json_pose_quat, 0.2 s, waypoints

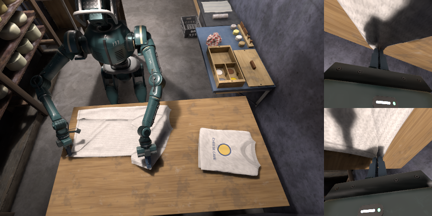R 644 -299 37, 57 -1 -82, 58 71 40, 4. L 766 204 67, 76 4 -65, -16 98 -12, 2. Base. Camera 989 292 1060, -52 2 -85, 7 100 -3
{"right": {"position": [0.644, -0.299, 0.037], "rotation": [0.280, 0.366, 0.881, 0.109], "gripper": 0.004}, "left": {"position": [0.766, 0.204, 0.067], "rotation": [0.417, -0.099, 0.903, -0.023], "gripper": 0.002}, "base": [0.000, 0.000, 0.000]}

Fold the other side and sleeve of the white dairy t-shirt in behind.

{"right": {"position": [0.636, -0.298, 0.045], "gripper": 0.006}, "left": {"position": [0.746, 0.206, 0.082], "gripper": 0.000}}
